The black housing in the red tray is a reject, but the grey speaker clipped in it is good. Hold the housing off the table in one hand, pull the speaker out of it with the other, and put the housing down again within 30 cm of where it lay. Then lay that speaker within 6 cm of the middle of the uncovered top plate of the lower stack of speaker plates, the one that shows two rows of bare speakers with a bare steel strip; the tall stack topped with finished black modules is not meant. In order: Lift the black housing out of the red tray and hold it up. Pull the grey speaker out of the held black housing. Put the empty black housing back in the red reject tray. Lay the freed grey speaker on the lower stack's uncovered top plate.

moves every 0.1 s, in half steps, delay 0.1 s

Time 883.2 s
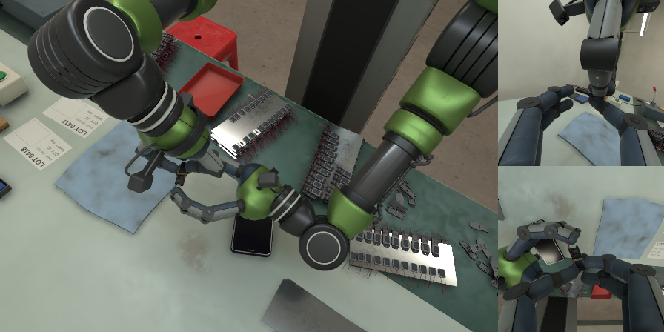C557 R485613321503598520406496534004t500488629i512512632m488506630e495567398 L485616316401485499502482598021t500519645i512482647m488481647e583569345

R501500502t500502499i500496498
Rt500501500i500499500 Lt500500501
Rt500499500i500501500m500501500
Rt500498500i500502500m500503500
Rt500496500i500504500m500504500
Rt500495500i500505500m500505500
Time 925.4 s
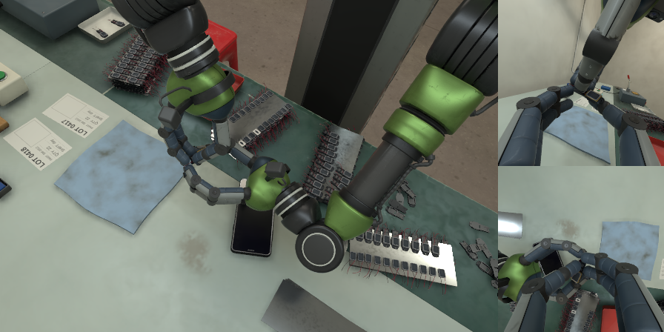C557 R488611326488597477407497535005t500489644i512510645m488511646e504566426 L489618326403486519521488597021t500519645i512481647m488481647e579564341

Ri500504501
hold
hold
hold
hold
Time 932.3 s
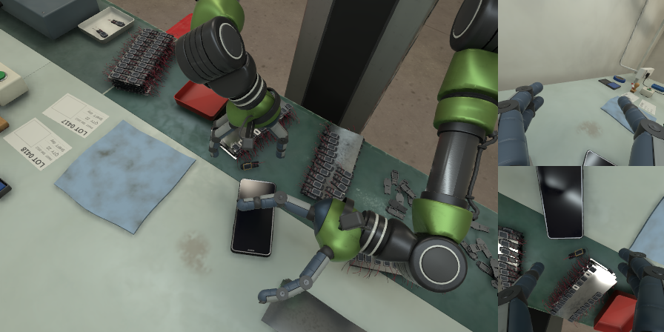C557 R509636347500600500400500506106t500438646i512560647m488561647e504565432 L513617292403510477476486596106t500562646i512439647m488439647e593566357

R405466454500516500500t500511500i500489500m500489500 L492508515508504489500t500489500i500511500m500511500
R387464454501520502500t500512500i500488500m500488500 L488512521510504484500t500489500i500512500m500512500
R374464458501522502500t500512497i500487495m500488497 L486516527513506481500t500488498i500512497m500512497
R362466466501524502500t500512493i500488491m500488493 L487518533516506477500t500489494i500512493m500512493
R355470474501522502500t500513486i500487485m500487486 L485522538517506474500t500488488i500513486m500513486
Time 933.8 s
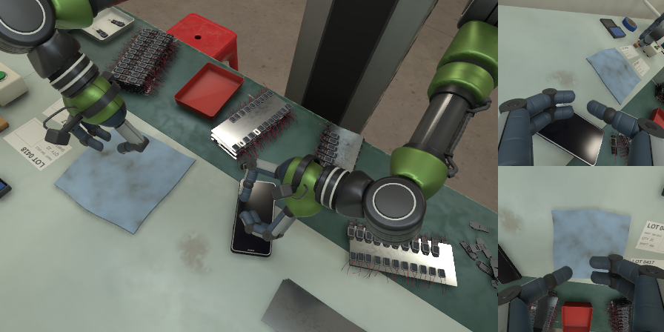C557 R453625337500600500407500536018t500483627i512518629m488518629e493565408 L509632316429570499468468589013t500515628i512485630m488485630e600565366

Rt500497503i500501502m500501502 L518524556515492453500t500496499i500503499m500503499
Ri500502502 L519522555513490454500t500491495i500507497m500507497
L523522553512488455500t500499500i500501500m500501500
L524520551510486455500t500504503i500497502m500498502
L525518548509484458500t500506504
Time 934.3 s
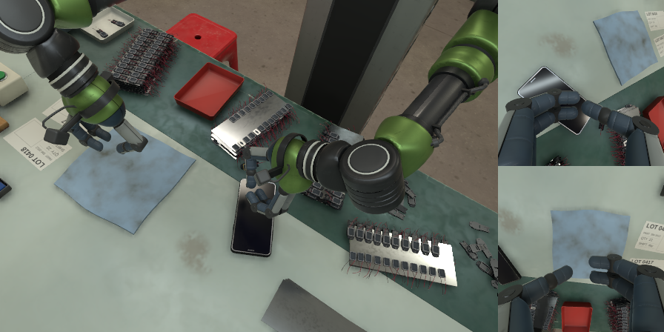C557 R453625337500600500407500536021t500480629i512519630m488518631e493565408 L513637326454589503453473584007t500512627i512488629m488488629e605565368

L527518547508484461500
L526518545507482463500
L523516544505480464500
L522516542504478467500
L522516541503478470500
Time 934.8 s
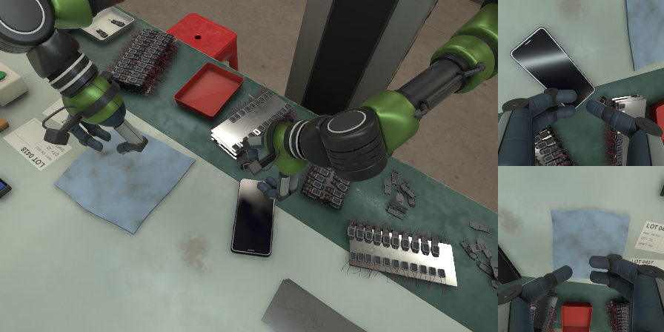C557 R453625337500600500407500536021t500480630i512519630m488518631e493565408 L518641335478597503437483576012t500515629i512486630m488486630e609564367

L519516540502478472500
L516514539502478477500
L514512538501478479500
L513512536500478482500
L510512535499478485500
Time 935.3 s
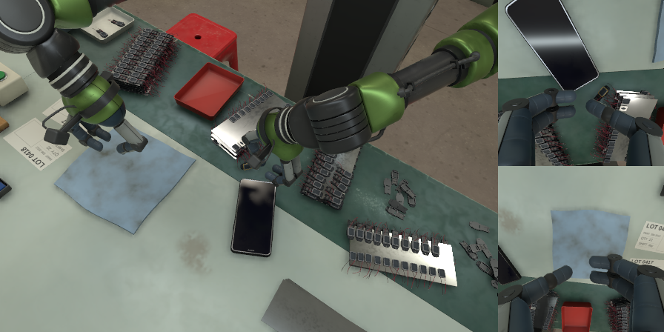C557 R453625337500600500407500536021t500480630i512519630m488518631e493565408 L521644343494600502424494565012t500515629i512486630m488486630e612564366

L510512535501478488500
L507510534502480490500
L507510532501480493500
L505508529502482495500
L504508527502484495500
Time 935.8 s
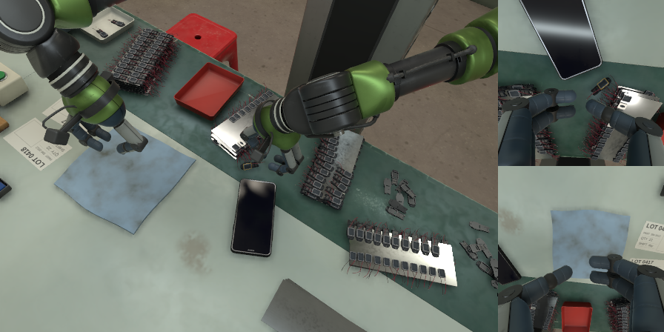C557 R453625337500600500407500536021t500480630i512519630m488518631e493565408 L523646349501600503415500553012t500515629i512486630m488486630e615563363

L503506525503486496500
L502506523501488497500
L500504520501490497500
L501502515500492500500
L501502511500494500500
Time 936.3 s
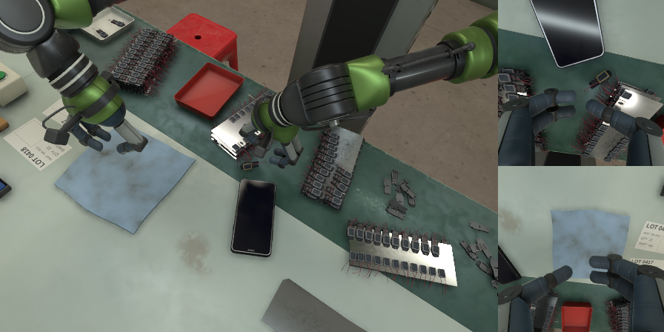C557 R453625337500600500407500536021t500480630i512519630m488518631e493565408 L523647353503600504411501546012t500515629i512486630m488486630e616563362

L502502508500494500500
L501500506
hold
hold
hold
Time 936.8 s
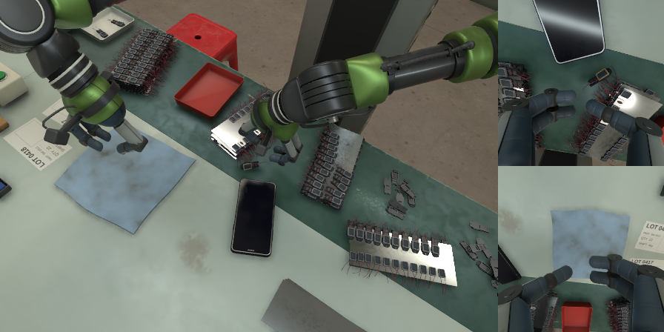C557 R453625337500600500407500536021t500480630i512519630m488518631e493565408 L523648354503600504410501544012t500515629i512486630m488486630e616563361

L502510499499500503500
L502522499495500504500
L502534499494500505500
L502538499494500505500
L501534497
L502526499496500502500
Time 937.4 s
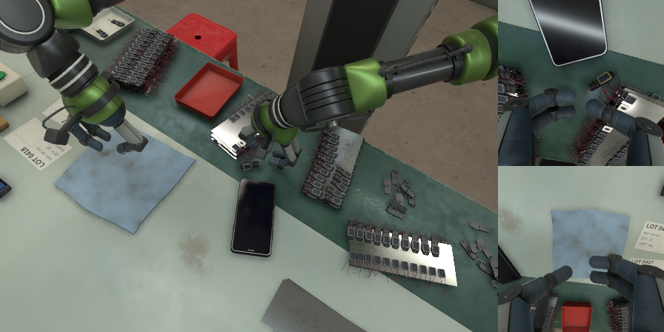C557 R453625337500600500407500536021t500480630i512519630m488518631e493565408 L523653354501600501410500544012t500515629i512486630m488486630e616563361

L500520500
L501516502
hold
hold
hold
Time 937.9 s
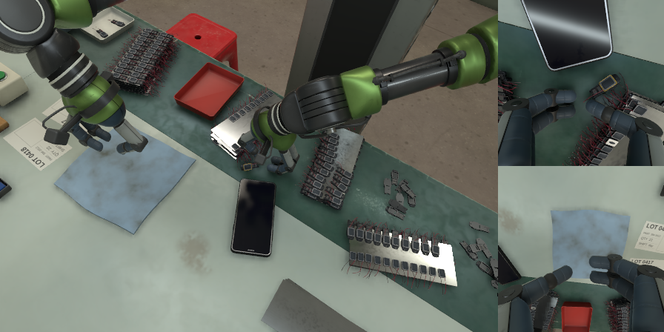C557 R453625337500600500407500536021t500480630i512519630m488518631e493565408 L523656353500600500410500544012t500515629i512486630m488486630e615563360

hold
hold
hold
Lt500495500i500505500m500505500
L501500502
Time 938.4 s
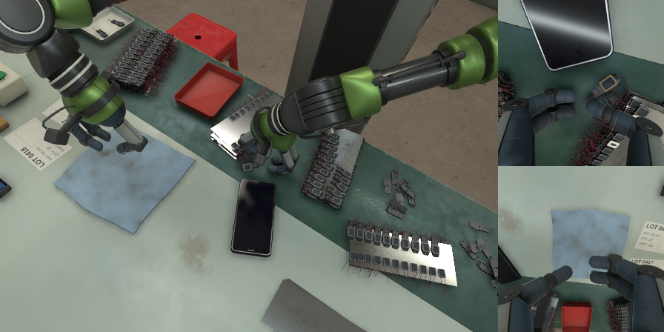C557 R453625337500600500407500536021t500480630i512519630m488518631e493565408 L523656353500600500410500544010t500514629i512486631m488487631e615563360

Lt500495500i500505500m500505500
Lt500495500i500505500m500505500
Lt500495500i500505500m500505500
Lt500498500i500502500m500502500
L501498502t500498499i500502499m500502499
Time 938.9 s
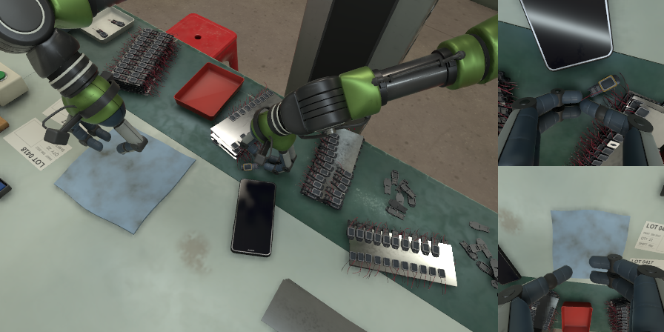C557 R453625337500600500407500536021t500480630i512519630m488518631e493565408 L523657353500600500410500544000t500507629i512494631m488494631e615564360

L499498503t500498499i500502499m500502499
hold
L497500504
L497500504
hold
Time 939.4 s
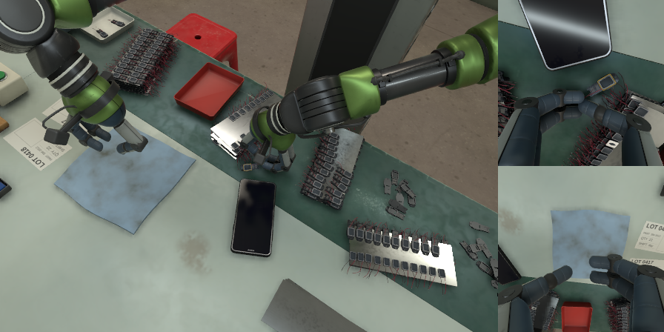C557 R453625337500600500407500536021t500480630i512519630m488518631e493565408 L522657354500600500410500544000t500505629i512495630m488495630e614564360

hold
hold
hold
hold
L510498502
L518498505
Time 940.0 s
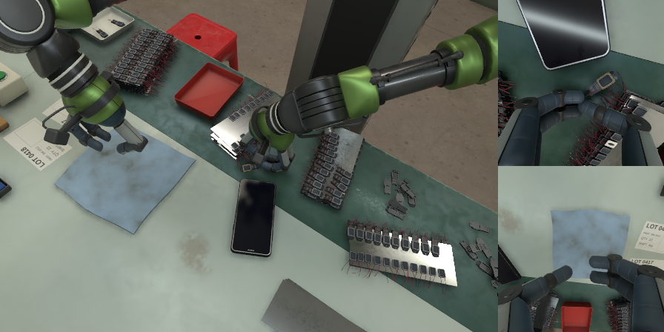C557 R453625337500600500407500536021t500480630i512519630m488518631e493565408 L522656354500600500410500544000t500505629i512495630m488495630e614564360

L528498507
L531498510500498500500
L529500510500494500500
L525500510500492500500
L520500510500490500500
